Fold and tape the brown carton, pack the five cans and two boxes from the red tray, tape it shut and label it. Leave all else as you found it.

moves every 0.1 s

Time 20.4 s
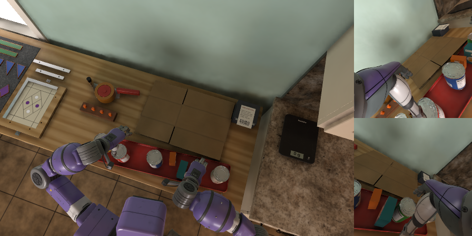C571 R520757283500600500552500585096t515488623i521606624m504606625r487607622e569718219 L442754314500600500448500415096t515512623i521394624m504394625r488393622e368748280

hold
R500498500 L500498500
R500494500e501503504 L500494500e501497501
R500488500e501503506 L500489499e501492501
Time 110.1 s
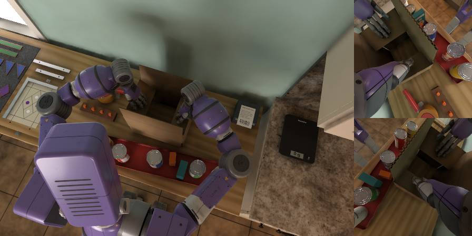C571 R525743337560576475430565530031t555604575i527643597m505656600r482645597e553703283 L441744366438577516426436519031t556396574i527356597m505344598r483354596e387704337

R510507497493500483500e491484511 L490506504505500518500m500504505r499501501e513484504
R511505497493500485500m500498502e491485510 L490504504504500516500m500505505e511485503
R508503499495500490500m500499501e494490506 L493502503502500510500m500505505r499502502e508491502
Rm500499501r500499501 Lm500504505
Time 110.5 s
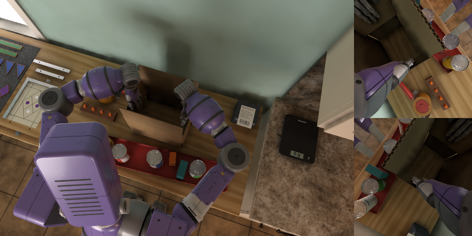C571 R529744336571563470442577525029t555604575i527643597m505653603r483645597e550697287 L437745368425563520439423516029t556396574i527356597m504347601r482354596e392698338

Rm500500499 Lr499502502
R500500499500500499500m499500499 Lm501504505r500502503
Rm499501498 Lm501503503r500502503
Rm499501498 Lm501503503
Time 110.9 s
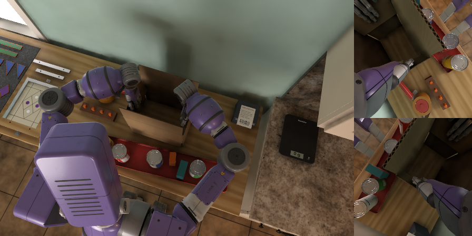C571 R529744336571563470442577525029t555604575i527643597m504653603r482645597e550697287 L437745368425563520439423516029t556396574i527356597m504348603r482355598e392698338

Rm499501497
Rm499501497 Lr500501501
Rm500501496 Lm501502502
Rm500502495
Rm500502495 Lm500501502
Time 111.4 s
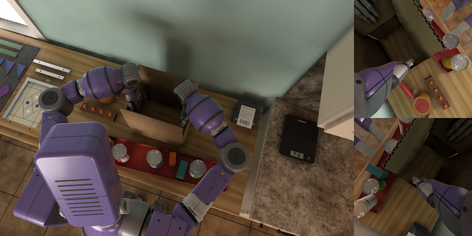C571 R529744336571563470442577525030t555604575i527643596m504655599r482646596e550697287 L437745368425563520439423516029t556396574i527356597m505347603r482355597e392698338

Rm500502495
Ri500499501m500498503
Rm500498504 Lm500504504
Ri500499502m500498505r500498503 Lm501502501
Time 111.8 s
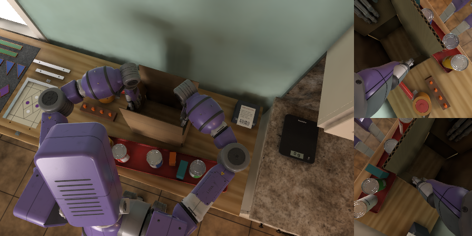C571 R529744336571563470442577525030t555604575i527643597m504655600r483646596e550697287 L437745368425564520439423516029t556396574i527356597m504347603r482355597e392698338

Rm500499502 Lm501504504
R501501500m500499502 Lm501501500
Ri500501500m500498502r499499501
Rm500498502
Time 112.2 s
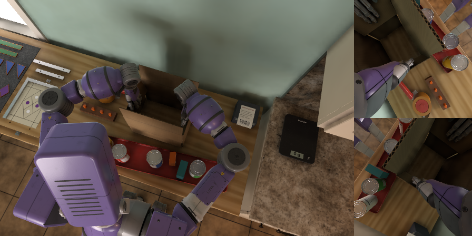C571 R529744336571563470442577525030t555604575i527644597m504654601r482646597e550697287 L437745368425563520439423516029t556396574i527356597m505347602r482355597e392698338

Rm500498502
R500500500500500500500m500498503r500498501 L500500500500500500500m500502502r500502502
R496499501503500506500i500500499r500498502 L504499498498500493500
R491497502505500513500r500498502 L508497496496500486500m499502503
R490493502507500517500i500500499r500498503 L509494496496500482500
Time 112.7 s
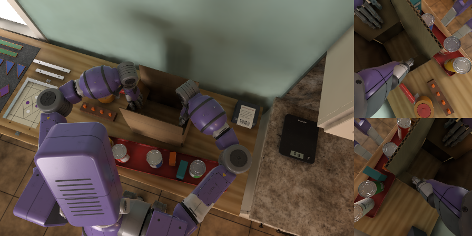C571 R527744337565571473435571527030t555604575i527643597m504654602r482644598e552697285 L439744367432571518432429518029t556396574i527356597m505347602r482356598e389699338

R491490502508500519500r500499501 L508491497495500481500
R496484501508500519500i500500501r500501499 L504484498495499480500m500500501r500499499
R500478500507500518500 L500478499495499481500
R504468499507501517500 L495468500495500482500m500500499
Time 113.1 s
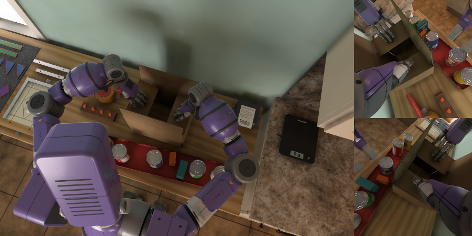C571 R524738338544588482419547534030t555604575i527644596m504652603r482644598e558699278 L442739366454588512415452522029t556396574i527356597m504347603r482356598e381700336

R506461499507502516500m500501499 L492460500495500483500m500498498e480489493
R503459504505506514500i500500499 L494458494495500487500
R497463511501511510500 L497462485496501493500
R490469518498515506500i500500499m500500499 L501467477497501499500
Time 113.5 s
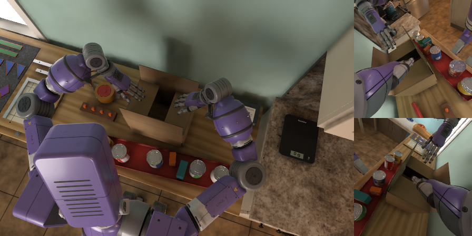C571 R524723339524596485415528544030t555604575i527643597m504653602r482645598e560695275 L440723363471596507408471525029t556396574i527356597m504347602r482355598e375695333

R486471522497518503500 L504469472497501502500m500498497
R484474524496519502500 L505470469497501504500
R484476524496519502500e479479521 L505473470497501504500
R484481524496519502500 L505478470496500503500m500499498
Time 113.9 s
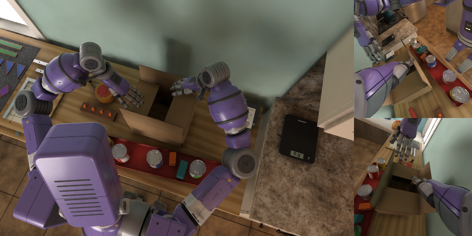C571 R517711349515596475428528563030t555604575i527643596m504653602r482645598e552687284 L442710350468595504409468528029t556396574i527356597m504347603r482355598e376690334

R484487524496519502500 L505484469496501503500
R485496523496518502500 L505492470497501504500m500499498e504493501
R485499523497518502500 L506496470497501504500e504493501
R484501523497519502500 L505499470497501503500e504496501
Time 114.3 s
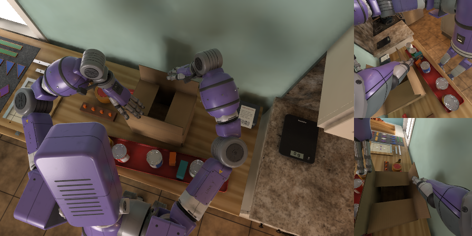C571 R510708358503594466447530579030t555604575i527643596m504653602r482645598e543683292 L444706337463593500412465530028t556396574i527356597m504349606r482355598e378686334

R485503521497518502500 L505501472497501503500e503498501
R488509517498514502500 L504510477
R493516512498509501500 L503519484498500502500
R496521505 L502527493
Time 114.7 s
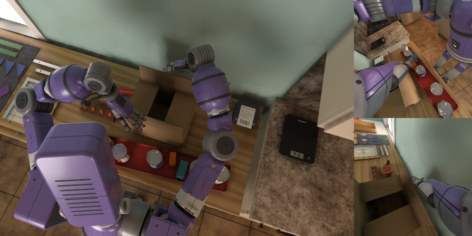C571 R505711366493593463463533587030t555604575i527643596m504653602r482645598e537684296 L446709327460591498413462532028t556396574i527356597m504349606r482355598e379687335

R498524498500500500500 L502532502
R500517489501495499500 L504524513
R502506481501490499500 L507511521
R503501479501485498500e514501489 L508502523
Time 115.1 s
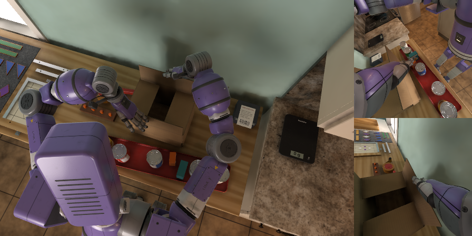C571 R505718362497593463458532585030t555604575i527644596m504653602r482645598e541688294 L447718332459591497413462533028t556396574i527356597m504349606r483355598e380693335

R504502480502483497500e512500491 L508501523
R504503482502481497500i501499502e510502492 L508502523
R504506483502482497500e510505492 L507504522
R501511480503485496500 L508508524r496499499
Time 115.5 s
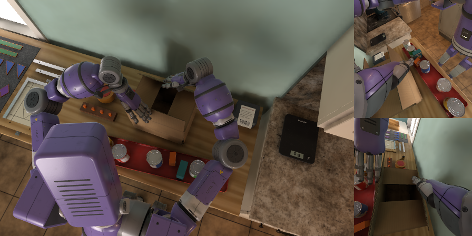C571 R507719354510594467440532573030t556604575i526645596m504653601r482645598e546689290 L450719341460591497413463533028t556396574i527356597m504349606r485355597e384693336

R499517478503488496500i501498502m500499502 L508514526
R497523479503489496500m503499502 L508521525
R498527483504491496500i500500499 L508526523r494501501
R499529488504492496500 L507528518r494501501
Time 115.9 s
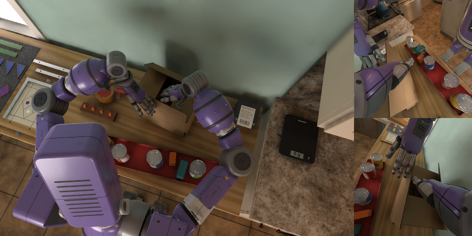C571 R507728346520595475431532565028t553605575i527643598m504654602r482645597e553695284 L454727351460591497413463533028t556396574i527356597m504349606r483354597e389696338

R500528492504492496500 L505527513
R500529496504492495500 L502526508r496501501
R501527500504492495500t510497500 L502522505e500507500
R500519501t512496500e502505498 L501514503r494500500e500502500
